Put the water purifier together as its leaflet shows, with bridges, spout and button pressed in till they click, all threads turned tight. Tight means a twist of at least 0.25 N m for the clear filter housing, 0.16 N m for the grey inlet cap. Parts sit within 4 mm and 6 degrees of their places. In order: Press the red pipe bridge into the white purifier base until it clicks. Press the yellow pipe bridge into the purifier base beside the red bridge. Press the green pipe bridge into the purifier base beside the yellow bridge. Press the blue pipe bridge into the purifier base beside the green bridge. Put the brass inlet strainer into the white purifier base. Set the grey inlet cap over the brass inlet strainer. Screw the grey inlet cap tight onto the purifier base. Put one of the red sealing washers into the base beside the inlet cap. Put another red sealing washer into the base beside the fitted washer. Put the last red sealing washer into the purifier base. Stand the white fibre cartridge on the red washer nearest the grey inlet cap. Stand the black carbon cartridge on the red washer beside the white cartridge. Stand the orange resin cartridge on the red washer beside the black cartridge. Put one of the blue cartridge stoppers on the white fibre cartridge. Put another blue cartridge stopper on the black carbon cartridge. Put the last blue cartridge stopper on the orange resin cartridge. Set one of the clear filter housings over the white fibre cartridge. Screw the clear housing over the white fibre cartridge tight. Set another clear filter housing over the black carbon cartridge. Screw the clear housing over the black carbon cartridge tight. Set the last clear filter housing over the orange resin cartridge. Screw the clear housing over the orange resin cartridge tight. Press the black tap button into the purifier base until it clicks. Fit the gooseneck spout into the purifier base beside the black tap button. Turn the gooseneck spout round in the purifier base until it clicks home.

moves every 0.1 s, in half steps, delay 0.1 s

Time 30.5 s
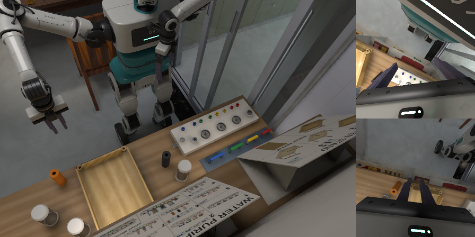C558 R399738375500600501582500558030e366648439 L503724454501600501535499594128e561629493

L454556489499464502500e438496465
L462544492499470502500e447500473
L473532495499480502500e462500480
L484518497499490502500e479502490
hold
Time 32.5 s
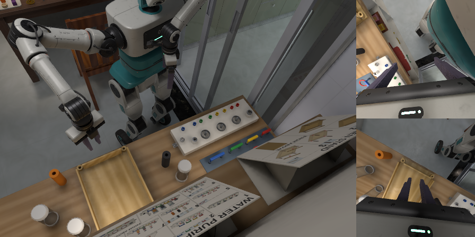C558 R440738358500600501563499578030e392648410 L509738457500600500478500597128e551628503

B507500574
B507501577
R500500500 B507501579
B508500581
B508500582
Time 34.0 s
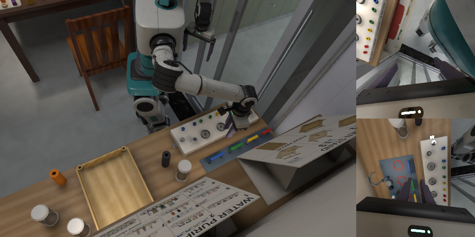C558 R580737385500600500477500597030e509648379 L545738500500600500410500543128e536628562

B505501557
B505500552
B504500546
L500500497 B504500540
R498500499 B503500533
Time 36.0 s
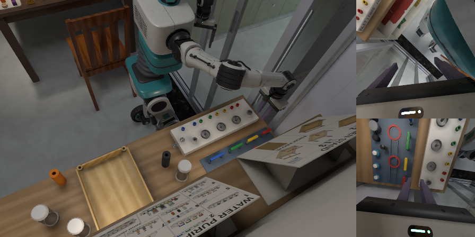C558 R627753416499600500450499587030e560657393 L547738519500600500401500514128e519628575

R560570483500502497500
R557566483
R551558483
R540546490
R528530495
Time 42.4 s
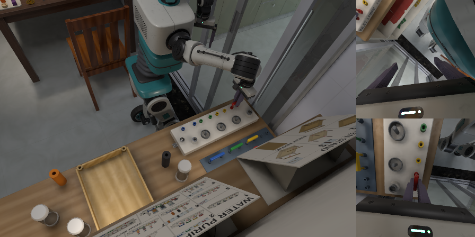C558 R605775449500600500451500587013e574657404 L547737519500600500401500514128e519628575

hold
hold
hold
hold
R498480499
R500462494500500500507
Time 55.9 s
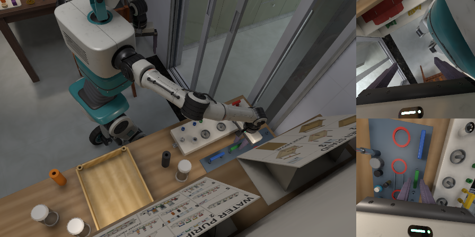C558 R600774385500600500451500587030e532679374 L472737493500600500402500479128e427628537

R503538505
R502544504
R502538501
R500522500
R500508500
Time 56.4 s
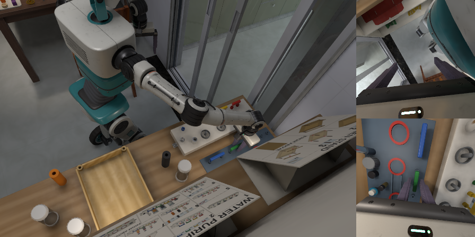C558 R601782386500600500451500587030e532688373 L472738493500600500402500479128e427628537

hold
R502500501500500500470
hold
R500500500
hold
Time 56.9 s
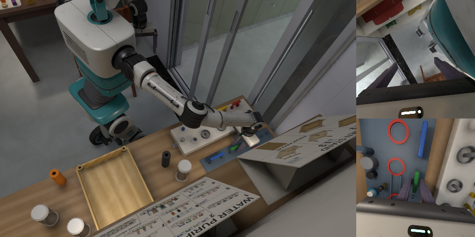C558 R601783386500600500451500587030e532690373 L472737493500600500402500479128e427628537

hold
hold
hold
hold
R500482500
R498462506
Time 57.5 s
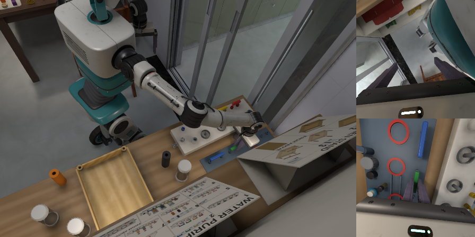C558 R601783386500600500451500587013e532689373 L472738493500600500402500479128e427628537

R489446522
R477442539
R469440552
R464440561
R460440565
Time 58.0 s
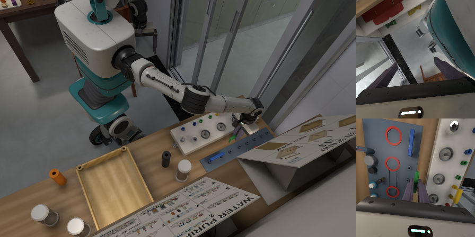C558 R596768396500600499451501587013e531671375 L472738493500600500402500479128e427628537

R455444567e481438513
R447460568
R436482566
R428504559
R425520554
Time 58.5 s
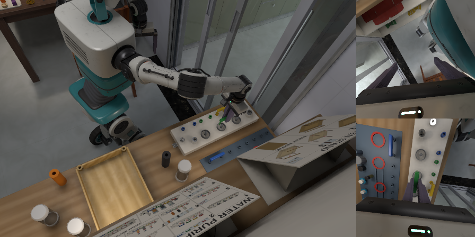C558 R581758414500600499451501587013e526655378 L472738494500600500402500479128e427628537

R426530547
R434530541
R450522531
R466516521
R482508511
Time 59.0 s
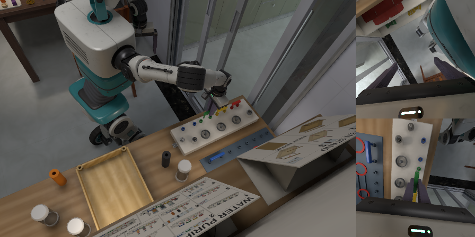C558 R564764425500600499451501587013e524650381 L472738493500600500402500479128e427628537

hold
hold
hold
R503518500500502500500
R504534501
R503540503
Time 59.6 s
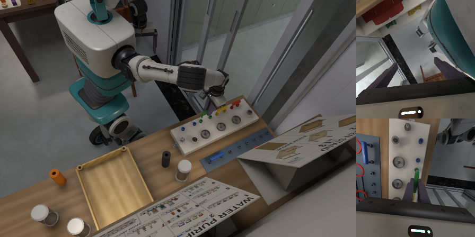C558 R563766425500600500451500587013e525651382 L472737493500600500402500479128e427628537

R503536500
R500532500
R500528500
R502528501
R502530501
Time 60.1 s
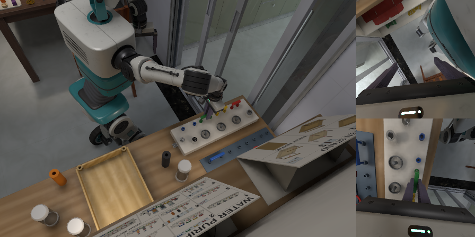C558 R563775426500600499451500587013e530656383 L472737493500600500402500479128e427628537

hold
hold
R502518501
R502506501
R502500501
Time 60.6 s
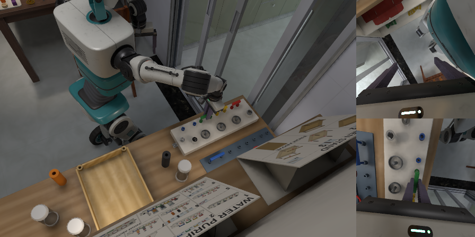C558 R563775425500600499451501587013e530657383 L471738493501600500402501479128e427628537

R502494501
hold
hold
R503496503500500500510
R503500503e502496504
hold
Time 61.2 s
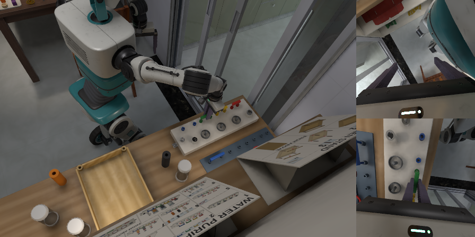C558 R563775425500600499451501587013e530656383 L472737493500600500402500479128e427628537

hold
hold
hold
hold
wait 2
R498480499
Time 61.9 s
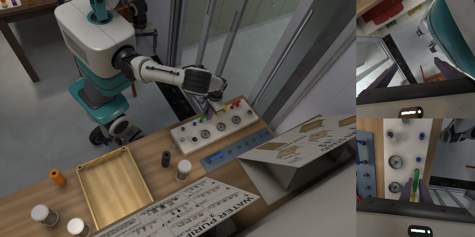C558 R563775426500600500451500587023e530656383 L472737493500600500402500479128e427628537

R500460494500500500507
R503458469
R507470440
R510484414
R512494400
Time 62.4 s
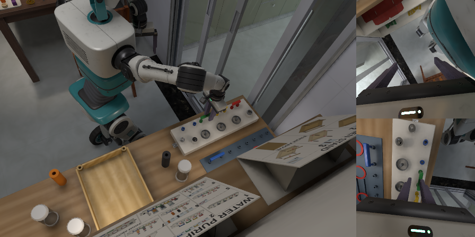C558 R564768419500600500451500587030e524650380 L472738494500600500402500479128e427628537

R512498394500500500500
R512498394
R516502395
R520508396
R524520405
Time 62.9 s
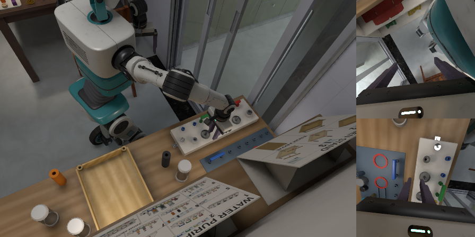C558 R567767391500600501452500588030e514650371 L472737493500600500402500479128e427628537

R529528417
R527530441
R520524462
R511512481
hold
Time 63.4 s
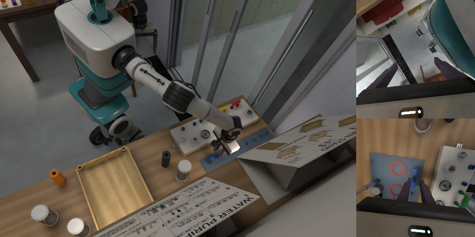C558 R574773371500600501452499587030e516658367 L472737493500600500402500479128e427628537

R500500500500498500500
hold
hold
R500518503498500499500
R500538506
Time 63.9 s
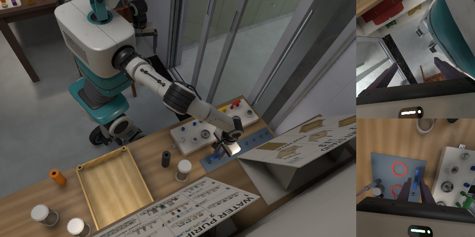C558 R574774371500600500451499587030e516659367 L472737493500600500402500479128e427628537

R500544503
R500538500
R498522499
R500508500
hold
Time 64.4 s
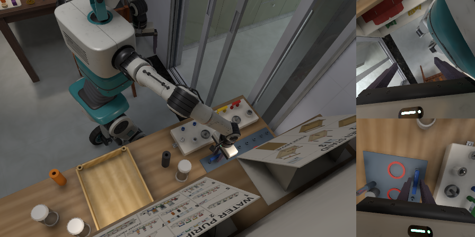C558 R574783371500600500451500587030e520664367 L472737493500600500402500479128e427628537

R500500500500498500470
hold
R500500500500500500500
hold
hold
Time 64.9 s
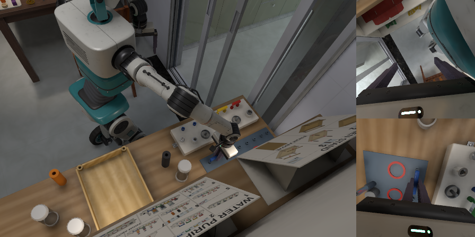C558 R574783371500600500450500587013e520664367 L472737493500600500402500479128e427628537

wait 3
R499478502
R496454507
R484440528
R473436550
R464432564
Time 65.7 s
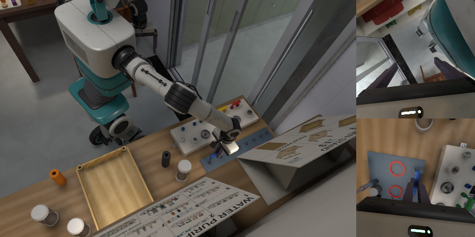C558 R573775374501600500450500587013e516658368 L472737493500600500402500479128e427628537

R457432571
R450440576502502501500
R445454579
R435480579
R426506574
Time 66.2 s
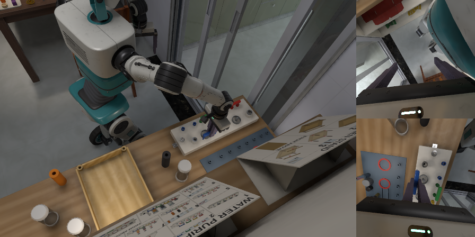C558 R561758393501600499451501587013e507642374 L472737493500600500402500479128e427628537

R426526568
R429534561e514492520
R444528547e513506503
R463520531e513506500
R481510516
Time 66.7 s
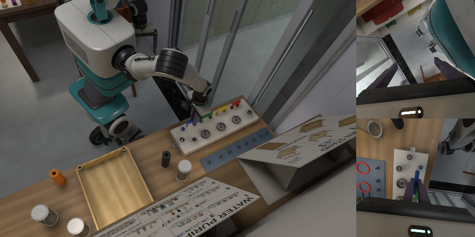C558 R542764411501600499451501587013e508637380 L472738494500600500402500479128e427628537

hold
hold
hold
hold
R500518500
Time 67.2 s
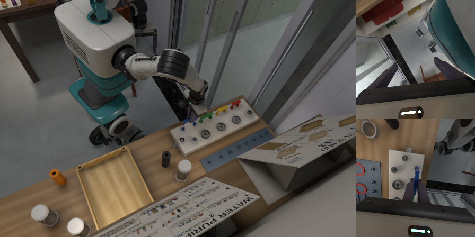C558 R540765413500600500451500587013e509637380 L472738493500600500402500479128e427628537

R500536500
R501540498
R501536498
R501532498
R500530500
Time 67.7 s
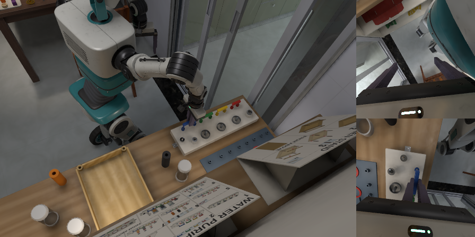C558 R540774412500600500451500587013e516641382 L472738493500600500402500479128e427628537

R502528501
R502530501
R503532500
R500530500
R500516500
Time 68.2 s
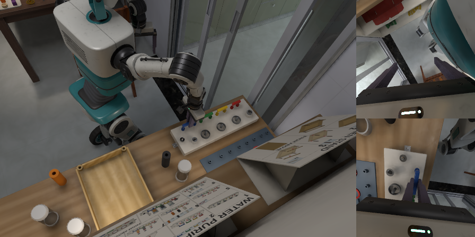C558 R540776412501600500451501587013e520643383 L471738494501600500402501479128e427628537

R500504500
R500498500
R502494501
R502492501
hold
hold
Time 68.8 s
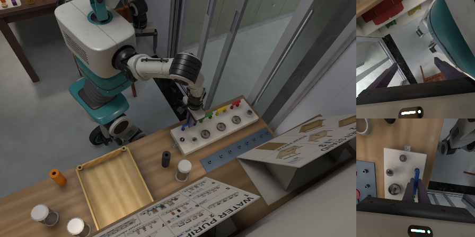C558 R540776412501600500451500587013e519642383 L472737493500600500402500479128e427628537

R502496501500500500510
R502500501
hold
hold
hold
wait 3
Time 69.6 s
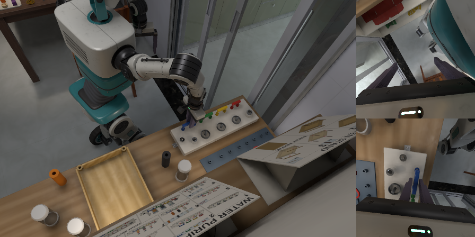C558 R540776413501600500451500587023e519643383 L472737493500600500402500479128e427628537

R499482502
R501462498500500500512
R511452491497490503500
R521456481495480506500
R528466474493472508500
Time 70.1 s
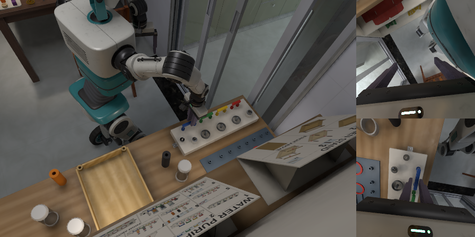C558 R542768411500600499447501585023e513639381 L472737494500600500402500479128e427628537

R530476471493468508500
R530480471495466509500
R530480471493468508500
R526484475495474506500
R518488482496480505500
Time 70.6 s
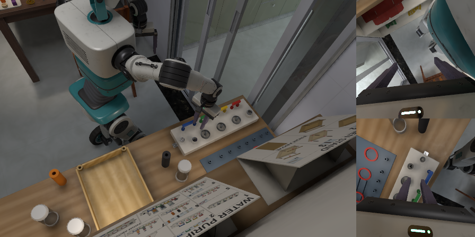C558 R550761403494599492425500566035e511642376 L472737493500600500402500479128e427628537

R511494491
hold
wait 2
B503500499
B510500495
B520500489
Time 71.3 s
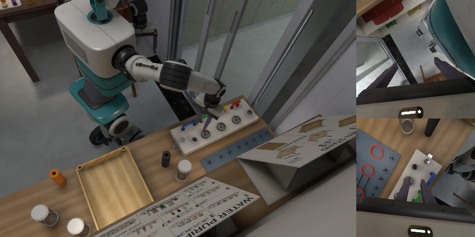C558 R552760402493599491421500561035e511643375 L472737494500600500402500479128e427628537

B530500483
B540499478
R500500500 B548499474
B555498470
B561498467
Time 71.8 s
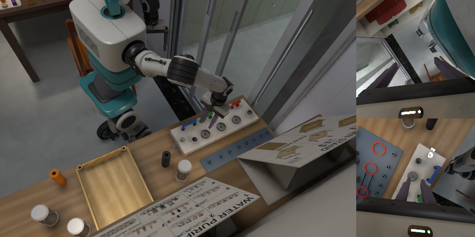C558 R560760405492599491425500566035e518643382 L487737502501600500401501485128e445628548

B564498465
B566498464
B567498464
B565498464
B562498466
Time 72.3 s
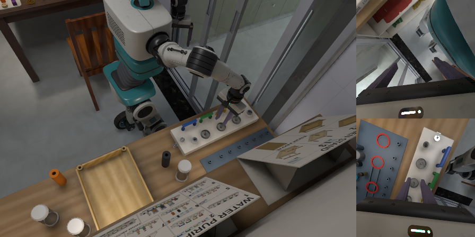C558 R579760410491599492435500576035e534643393 L519737516500600500400500499128e484628568

B558498468
B552498471
B544499476
B535499481
B526500486
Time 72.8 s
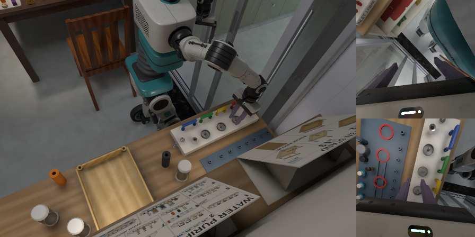C558 R595760413490599494444500583035e548643400 L549738525500600500401500510128e519628580

R500500500500498500500 B515500491
B506500497
hold
hold
hold
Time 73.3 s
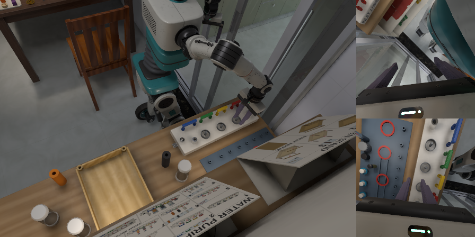C558 R599760413490599494445500584035e553643402 L556737526500600500401500513128e528628582

R500500500
hold
hold
R505504488497490500500
R512508474493480502500
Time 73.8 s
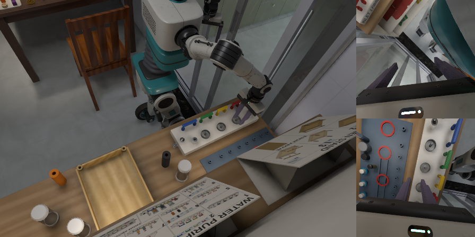C558 R599760413490599493445500583035e552643402 L556737526500600500401500513128e528628582

R521514457490468505500
R530518444488458505500
R537522429484446507500
R542526420481438507500
R543526416479436506500
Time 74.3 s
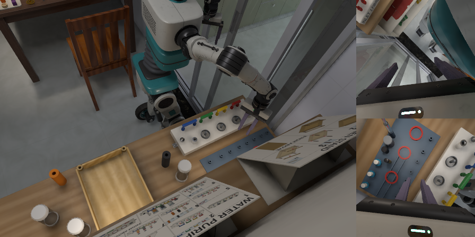C558 R607765398490597478417504555035e558648400 L556737526500600500401500513128e528628582

R545526414479434506500
R545524417479434506500
R544524422481438507500
R540522432482446506500
R535518443486454504500
